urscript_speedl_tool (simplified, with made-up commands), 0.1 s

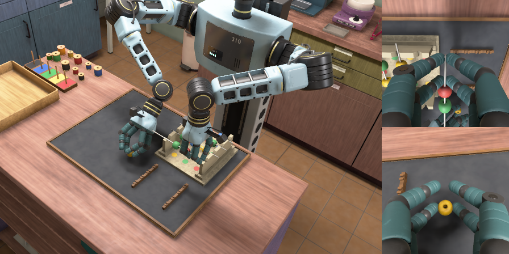R -130 893 861, -45 64 -63, -77 7 63, 10, tips 19 -14 130, 19 12 129, -19 17 131, -19 -18 131. L 80 806 768, 4 100 -3, -61 0 -79, 0, tips 19 8 131, 19 -8 131, -19 -8 131, -19 7 131. Base. Camera 949, 5 67 74, 100 -8 0

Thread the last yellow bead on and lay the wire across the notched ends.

right: speedl(in_tool([0.029, 0.010, -0.060, 0.30, -0.46, 0.93]), a=5)
right: rq_move(216)
right: set_thumb([0.000, 0.000, 0.000])
right: set_index([0.000, 0.000, 0.000])
right: set_middle([0.000, 0.000, 0.000])
right: set_ring([0.000, 0.000, 0.000])
left: speedl(in_tool([0.000, 0.000, 0.000, 0.00, 0.00, 0.00]), a=5)
left: rq_move(255)
left: set_thumb([0.000, 0.000, 0.000])
left: set_index([0.000, 0.000, 0.000])
left: set_middle([0.000, 0.000, 0.000])
left: set_ring([0.000, 0.000, 0.000])
set_base([0.000, 0.000, 0.00])
